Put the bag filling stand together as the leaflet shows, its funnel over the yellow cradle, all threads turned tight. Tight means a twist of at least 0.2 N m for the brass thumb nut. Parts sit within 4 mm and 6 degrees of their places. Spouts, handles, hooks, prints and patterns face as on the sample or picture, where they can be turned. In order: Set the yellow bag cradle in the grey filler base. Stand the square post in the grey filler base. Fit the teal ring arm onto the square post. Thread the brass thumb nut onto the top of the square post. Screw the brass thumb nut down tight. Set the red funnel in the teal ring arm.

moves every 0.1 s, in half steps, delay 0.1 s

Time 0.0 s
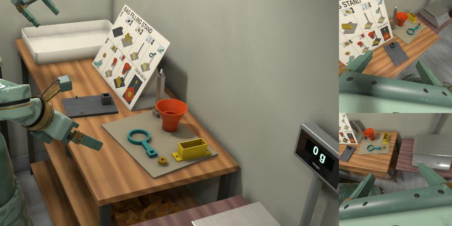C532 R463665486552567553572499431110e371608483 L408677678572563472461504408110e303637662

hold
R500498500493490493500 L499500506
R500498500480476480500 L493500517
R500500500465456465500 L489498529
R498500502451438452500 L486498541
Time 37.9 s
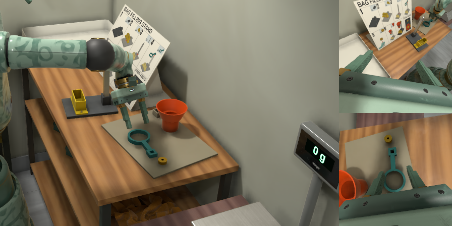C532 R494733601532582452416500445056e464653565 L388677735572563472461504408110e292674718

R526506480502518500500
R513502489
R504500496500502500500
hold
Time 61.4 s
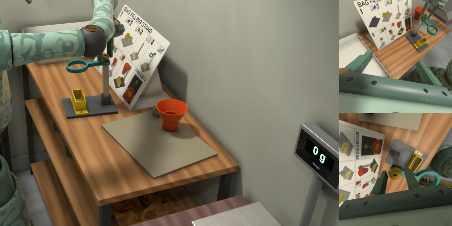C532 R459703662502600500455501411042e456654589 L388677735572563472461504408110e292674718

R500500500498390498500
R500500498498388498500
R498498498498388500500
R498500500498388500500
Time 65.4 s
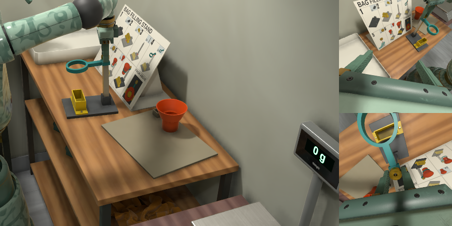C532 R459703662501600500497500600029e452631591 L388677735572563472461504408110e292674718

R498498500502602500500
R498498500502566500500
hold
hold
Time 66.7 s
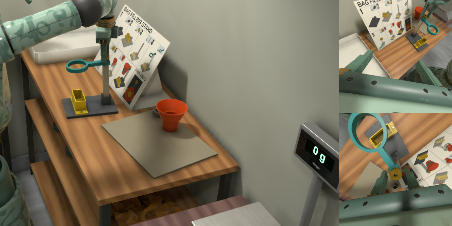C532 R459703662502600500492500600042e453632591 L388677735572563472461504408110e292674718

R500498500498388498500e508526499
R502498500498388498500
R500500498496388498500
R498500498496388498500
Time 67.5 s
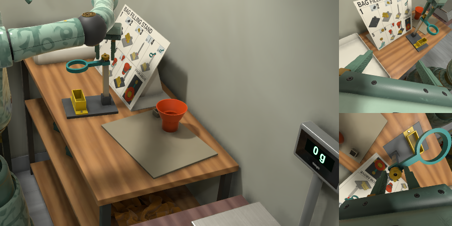C532 R459703662501600500401501490042e456645589 L388677735572563472461504408110e292674718

R500500500498388498500
R500500500498388498500
R500498500498388498500
R498498498498388498500
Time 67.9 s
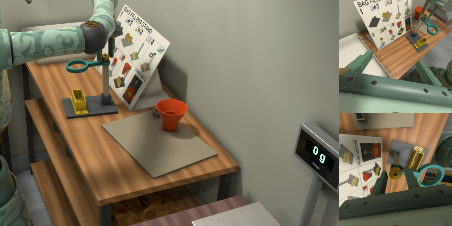C532 R459703662502600501446501416042e456653589 L388677735572563472461504408110e292674718

R500498498498390498500
R500500500498390498500
R500500500498388498500
R498500500496388500500
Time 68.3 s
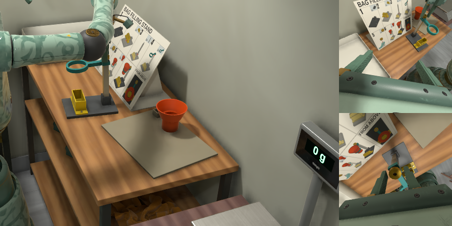C532 R459703662502600501513500401042e455658589 L388677735572563472461504408110e292674718

R498498500496388500500
R500498500498388498500
R500498498500390498500
R500498498498390500500e487532507
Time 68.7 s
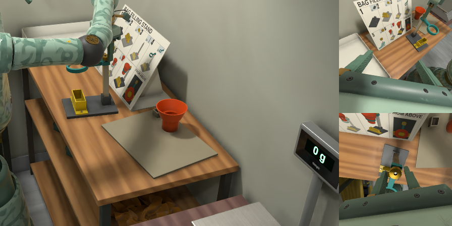C532 R459702662502600500581499441042e454663591 L388677735572563472461504408110e292674718

R498500500498396500500
R498500500498432500500e494512505
R500500498500474498500
hold
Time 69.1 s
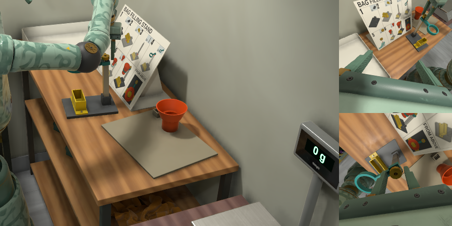C532 R459702662501600500600499504042e452668592 L388677735572563472461504408110e292674718

hold
R500500500500504500483
R500500500500514500500
R500498500500550500500
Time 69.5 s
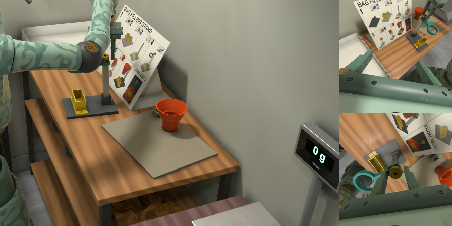C532 R459702662502600501600498505037e452668592 L388677735572563472461504408110e292674718

R500498500502588502500
R500498498502608502500
R500498498502612500495
R498498500502610500500
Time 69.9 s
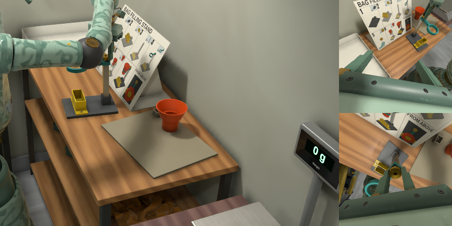C532 R459702662501600500589499454029e454663591 L388677735572563472461504408110e292674718

R500498500502610500500
R500498498502612500500
R500498498502612500500
R500498500502612500500
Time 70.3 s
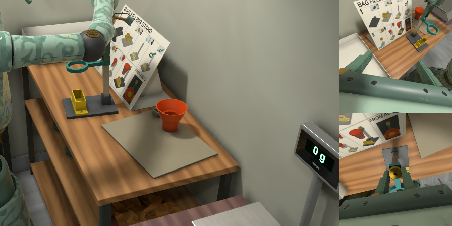C532 R459703662501600500529500404029e455657589 L388677735572563472461504408110e292674718

R500498500502610500500
R500498498502612502500
R500498498502612502500
R500498498502612502500
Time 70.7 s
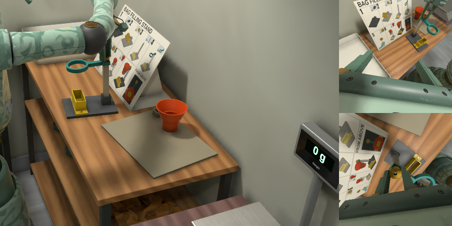C532 R459703662502600501452501412029e456650589 L388677735572563472461504408110e292674718

R500498500502610500500
R500498500502612500500
R500498498502610502500
R500498498502610502500
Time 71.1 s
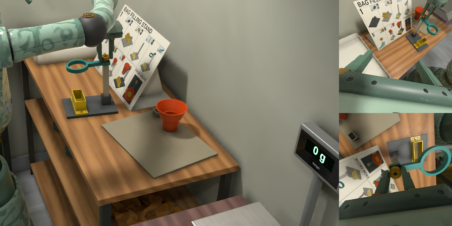C532 R459703662502600500401502483029e456642589 L388677735572563472461504408110e292674718

R500498498502610502500
R498498500502612500500
R498498500502612500500
R498498500502612500500
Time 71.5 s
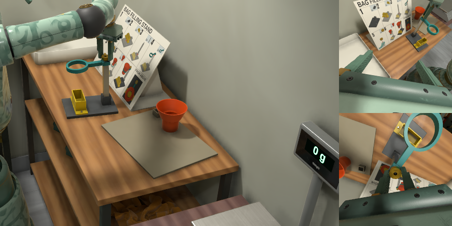C532 R459703662502600500419501559029e454636590 L388677735572563472461504408110e292674718

R500498498502612502500
R500498498502610502500
R500498500502610502500
R498498500502610500500
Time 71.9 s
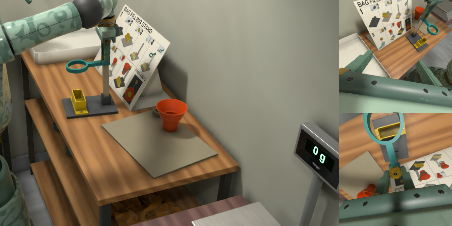C532 R459703662501600500486500599029e452630591 L388677735572563472461504408110e292674718

R498498500502604500500e491484507
R500498498502568500500
hold
hold
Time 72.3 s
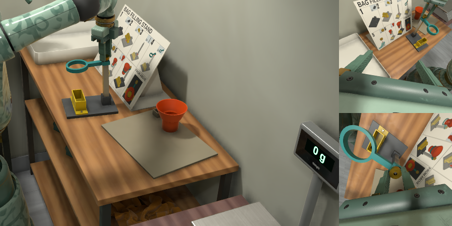C532 R459703662502600500542499591029e450627592 L388677735572563472461504408110e292674718

R500498500500500500500
hold
hold
R498498500500496500513
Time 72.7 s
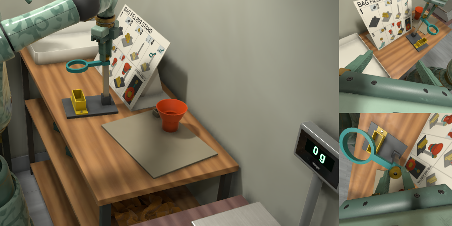C532 R459703662501600500544499590029e450627592 L388677735572563472461504408110e292674718

R498498500500486500500
R500498498500450498500
R500500498498412498500
R500500498498392500500
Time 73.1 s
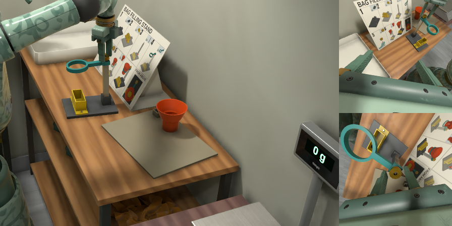C532 R459703662502600500521499598042e452630591 L388677735572563472461504408110e292674718

R500500500498390500500
R500500500498388498500
R498500500498388498500
R498500498498388498500
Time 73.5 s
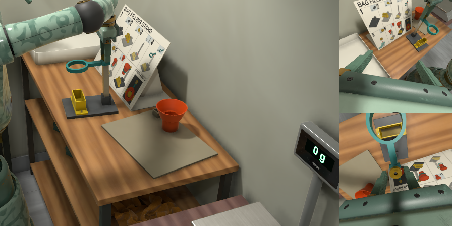C532 R459703662502600501454500589042e454636590 L388677735572563472461504408110e292674718

R500500498498388498500
R500500498498388498500
R498500500496390498500
R498500500496390498500
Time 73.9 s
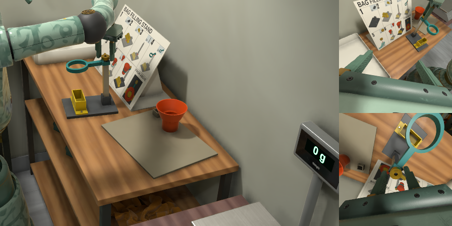C532 R459703662502600501404501528042e456643588 L388677735572563472461504408110e292674718

R500500500498390498500
R500498498498388500500
R500498498498388500500
R498500500498388498500
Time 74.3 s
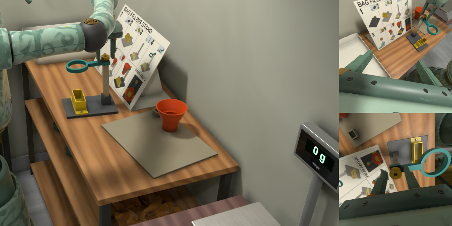C532 R459703662501600500413501451042e456650589 L388677735572563472461504408110e292674718

R498502500498388498500
R500500500498388498500
R500498500498390498500
R498500500498390498500
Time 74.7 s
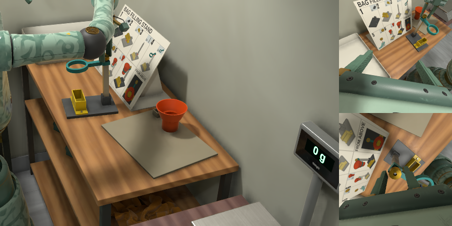C532 R459703662501600500475501403042e456656589 L388677735572563472461504408110e292674718

R498500500498388498500
R498500498498388500500
R500500498498388500500
R500500498498388498500
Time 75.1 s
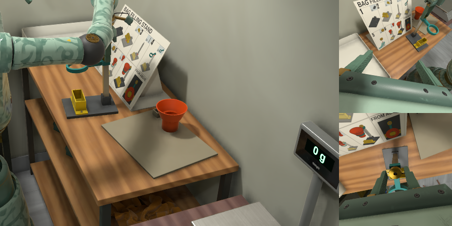C532 R459703662501600500560500420042e454663591 L388677735572563472461504408110e292674718

R500498500498388498500
R498498500498388498500
R498500500498396500500
R500500500498434500500e496504502
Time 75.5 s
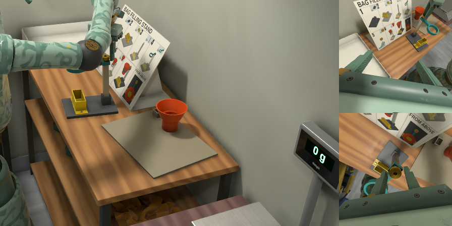C532 R459703662502600500599498487042e452668592 L388677735572563472461504408110e292674718

R500500498500474500500
hold
R500500498500500500500
hold
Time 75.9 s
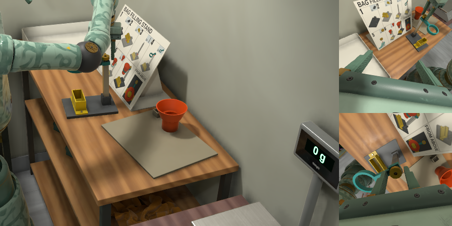C532 R459703662501600501600499507042e452668592 L388677735572563472461504408110e292674718

R500500500500502500483
R500500500500504500500
R500498500500514500500
R498498500500550500500
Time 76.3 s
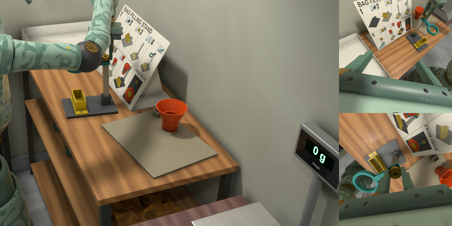C532 R459703662501600500600499505027e452667592 L388677735572563472461504408110e292674718

R498498500502588500500
R498498498502608500497
R500498498502612500500
R500498500502612500500
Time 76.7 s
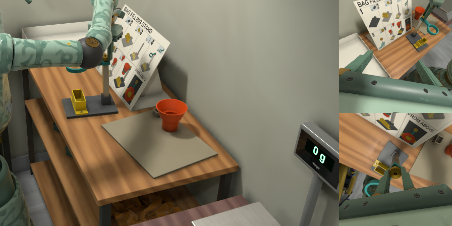C532 R459703662502600500589499455027e454663591 L388677735572563472461504408110e292674718

R500498500502610500500
R500498500502610500500
R500498500502612502500
R500498500502612502500
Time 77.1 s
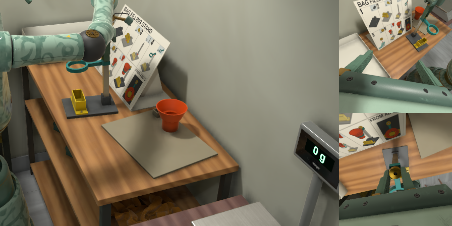C532 R459703662502600500530500405027e455657590 L388677735572563472461504408110e292674718

R500498500502612500500
R500498500502612500500
R500498500502612500500
R500498500502612502500
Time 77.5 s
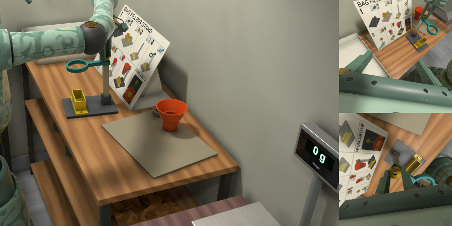C532 R459703662502600500444501417027e456649589 L388677735572563472461504408110e292674718

R500498500502612502500
R500498498502612502500
R500498498502612500500
R500498498502612502500
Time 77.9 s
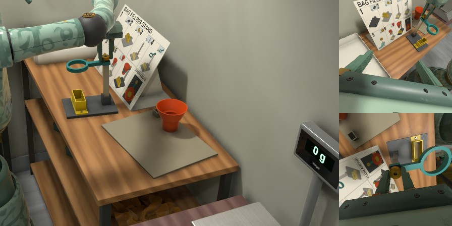C532 R459703662502600501401502483027e455642589 L388677735572563472461504408110e292674718

R500498500502612502500
R500498500502610502500
R500498500502612502500
R500498498502612500500
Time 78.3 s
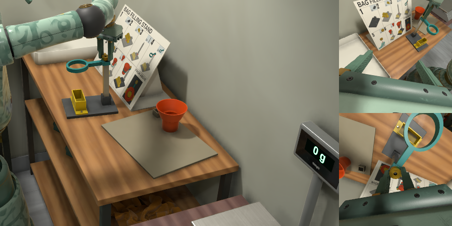C532 R459703662502600500414501551027e454638590 L388677735572563472461504408110e292674718

R500498498502612500500
R500498498502610502500
R500498498502612502500
R498498498502612500500
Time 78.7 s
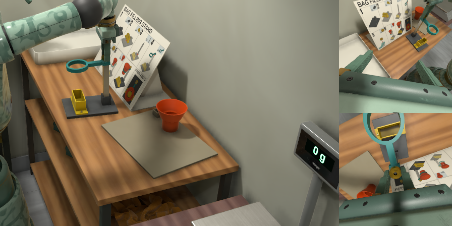C532 R459703662501600500476500597027e452632591 L388677735572563472461504408110e292674718

R498498498502604500500e490480505
R500498500502566500500
R500498500500526500500
hold
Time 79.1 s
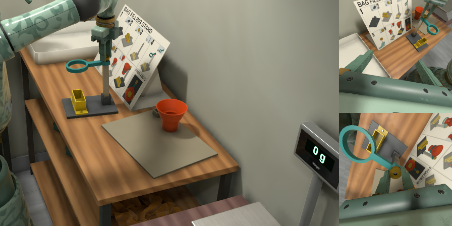C532 R459703662502600500543499590027e450627592 L388677735572563472461504408110e292674718

hold
R500498498500496500515
R500498498500486500500
R500498498500450500500
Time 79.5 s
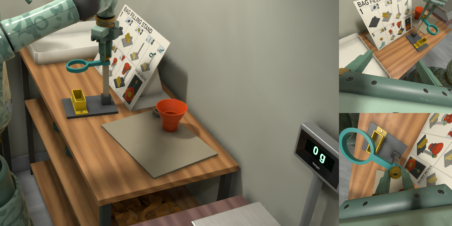C532 R459703662501600500543499590042e450628592 L388677735572563472461504408110e292674718

R498500500498412498500
R500500500498392498500
R500500500498388500500
R500500498498388500500
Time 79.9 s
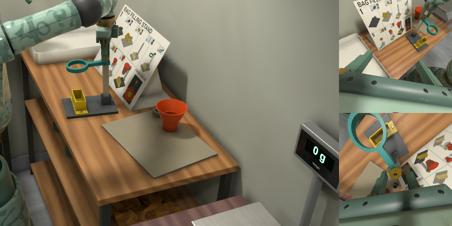C532 R459703662502600500493500600042e453632591 L388677735572563472461504408110e292674718

R500500498498388498500
R500500500498388498500
R498500500498388498500
R498500500498390498500
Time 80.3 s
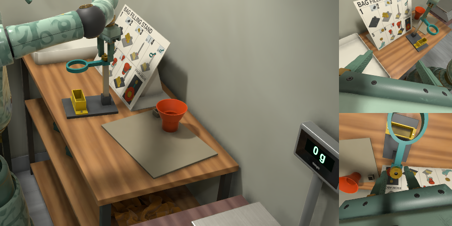C532 R459703662502600500423501564042e455640589 L388677735572563472461504408110e292674718

R498500498498390498500
R500500498498388498500
R500500498498388500500
R500500500496388498500
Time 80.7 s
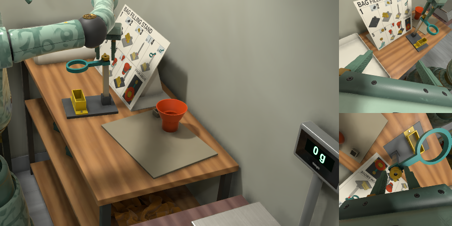C532 R459703662502600501401502490042e456646589 L388677735572563472461504408110e292674718

R500500500498390498500
R498500500498388498500
R498500498498388498500
R498498500498390498500
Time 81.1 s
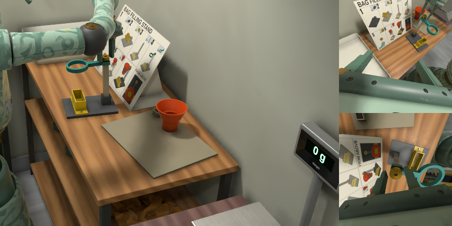C532 R459703662501600501438501421042e456653589 L388677735572563472461504408110e292674718

R500498500498390498500
R500500500498388498500
R498500498498388498500
R498500498496388500500
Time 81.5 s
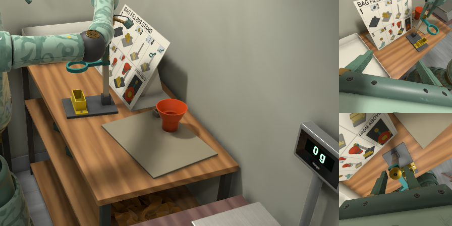C532 R459703662502600501513500401042e455659590 L388677735572563472461504408110e292674718

R500500500496388498500
R500500500498388498500
R500500500498388500500
R498500498498388500500
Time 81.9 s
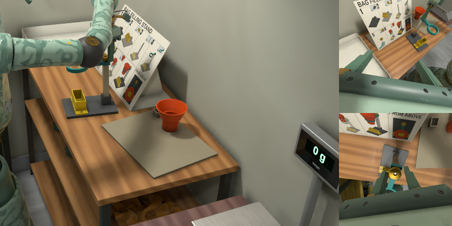C532 R459703662502600500580499440042e453664591 L388677735572563472461504408110e292674718

R498500500498396500500
R500498500500434498500
hold
R500500498500496500500
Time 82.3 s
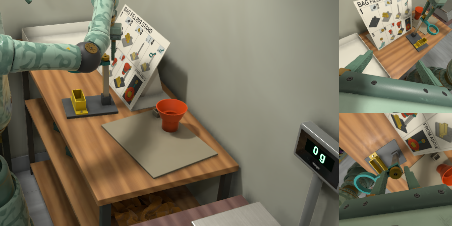C532 R459703662502600500600498504042e451669592 L388677735572563472461504408110e292674718

hold
hold
R500498500500504500482
R500498500500516500500
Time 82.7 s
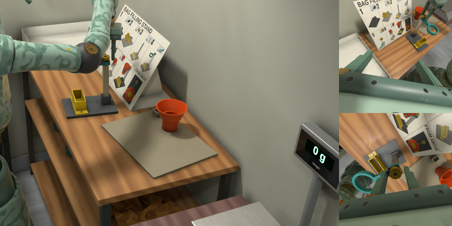C532 R459703662501600500600499506042e451669592 L388677735572563472461504408110e292674718

R500498500502550500500
R500498500502588500500
R500498498502608500500
R500498498502610500500
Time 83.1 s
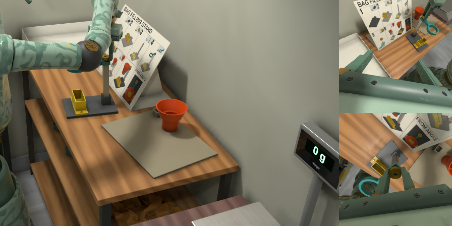C532 R459703662501600500593499463029e453664591 L388677735572563472461504408110e292674718

R500498498502610500500
R500498500502612500500
R500498500502612500500
R500498498502612500500
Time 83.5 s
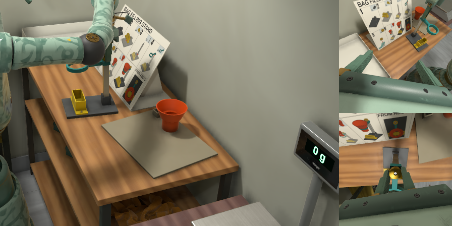C532 R459703662502600501548500412029e455660590 L388677735572563472461504408110e292674718

R500498498502612502500
R500498500502610502500
R500498500502610500500
R500498500502612500500
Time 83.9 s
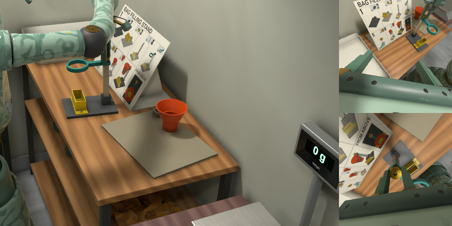C532 R459703662501600501461501408029e456652589 L388677735572563472461504408110e292674718

R500498498502612500500
R500498498502612502500
R500498498502612502500
R500498500502610502500
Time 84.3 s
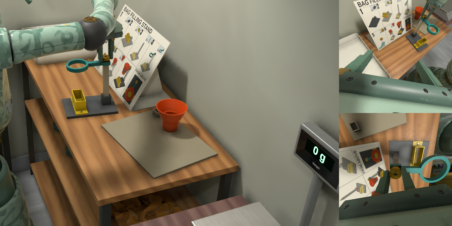C532 R459703662502600500411502455029e456647589 L388677735572563472461504408110e292674718

R500498500502610500500
R498498500502612500500
R500498500502612500500
R500498498502612500500
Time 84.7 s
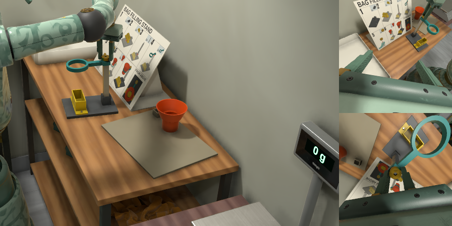C532 R459703662502600500409501542029e455639590 L388677735572563472461504408110e292674718

R500498498502612500500
R500498500502610500500
R500498500502612500500
R500498500502612500500
